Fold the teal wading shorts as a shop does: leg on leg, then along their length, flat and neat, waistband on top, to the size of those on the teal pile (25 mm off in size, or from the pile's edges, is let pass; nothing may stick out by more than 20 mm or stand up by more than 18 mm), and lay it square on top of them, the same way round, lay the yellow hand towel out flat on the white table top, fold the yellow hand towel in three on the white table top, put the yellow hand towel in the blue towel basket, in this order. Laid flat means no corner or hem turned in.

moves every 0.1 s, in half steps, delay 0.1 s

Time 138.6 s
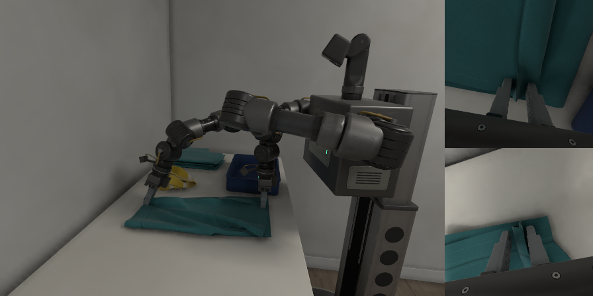C516 R434618481462592495511510599024e513538514 L545622489500600500513500599023e514523445

L501500508
L502502506
hold
hold
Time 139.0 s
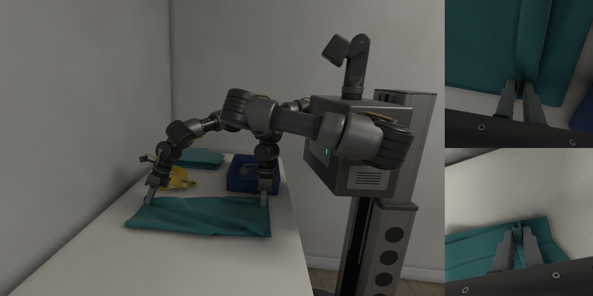C516 R434618481462592495511510599014e513538514 L545622490500600500513500599013e515523446

hold
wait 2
R501500502500500500493 L501500502500500500493
R501500502500500500493 L501500502500500500493
R501498502500500500493 L501500504500500500493
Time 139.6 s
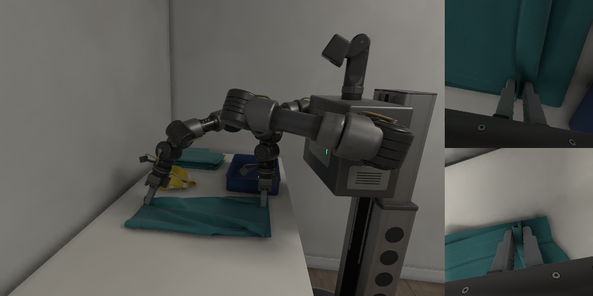C516 R434618481462592495511510599014e513538514 L545622490500600500513500599013e515523446

L501502504
R500500500500500500495 L501502504500500500495
R500500500
L500500500
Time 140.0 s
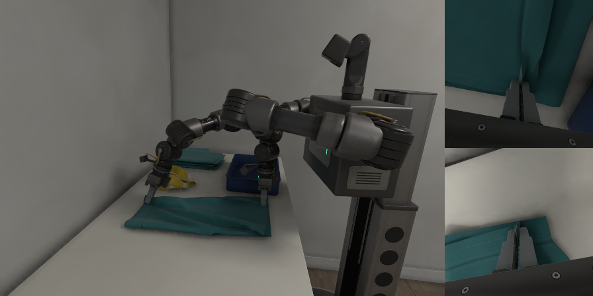C516 R434618481462592495511510599005e513538515 L545622491500600500513500599002e515523447

hold
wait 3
R501498502498500501500 L501494502
R501494502496500501500 L501486502
R501490502490498501500 L501476504499500498500
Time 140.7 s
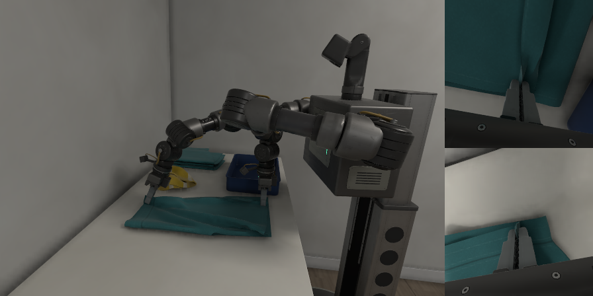C516 R434618481462592494511511599003e513538515 L545621491500600500513500599002e515522447

R500488500487498500500 L501468504501500496500
R499486503484496502500 L500464506501500496500
R501486502481496500500 L501466508498500494500
R499488504479496501500 L504474511498500494500
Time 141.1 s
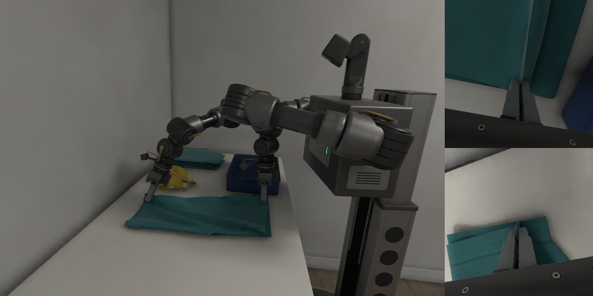C516 R434616482461591489510517598003e511535523 L545617491502600500513500599002e515519445

R499492504477496502500 L505482513
R500498506477494502500e495500565 L503492516501500496500
R500498506477494500500 L502498518
R501500508475494500500 L504500524499500496500
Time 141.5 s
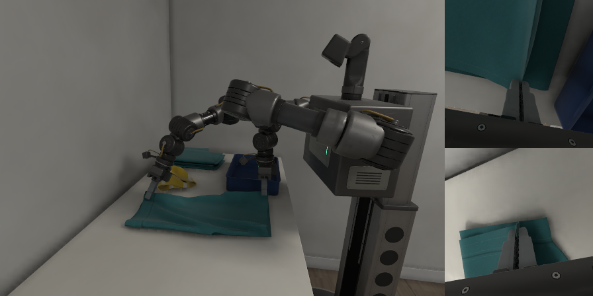C516 R434614482461588473507532595003e510535536 L546612494505600499513500599002e516516446

R501500510475496500500 L507500525499500496500
R501500515475496500500 L504500524
R500500511475494500500 L504502522501500497500
R501506508477494500500 L503508516501500497500
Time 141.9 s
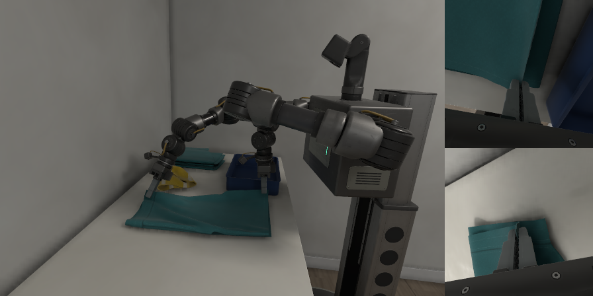C516 R434614484461583460504545589003e510537548 L547612498508600499513500599002e517517449

R500508506477496502500 L503518514
R500514506479496501500 L502526512499500498500
R500516506482496502500 L501530510499500498500
R501514504485498501500 L502526506499500498500
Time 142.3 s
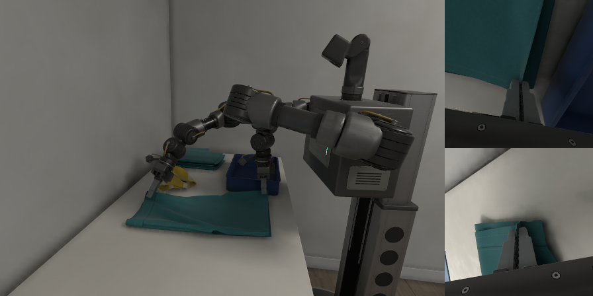C516 R434616486463575445501560580003e511543556 L547615502509600499513500599002e518520452

R501510502490498501500 L501518504
R500504500 L501510502
hold
hold
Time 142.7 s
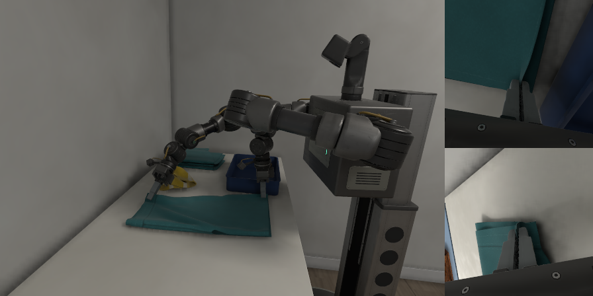C516 R434618486463570439499565576003e512548559 L547619503510599498513500599002e518523453

hold
R501496502500500500523 L500500500500500500524
R501494502 L500498500
R501490504 L501498502
R501490504
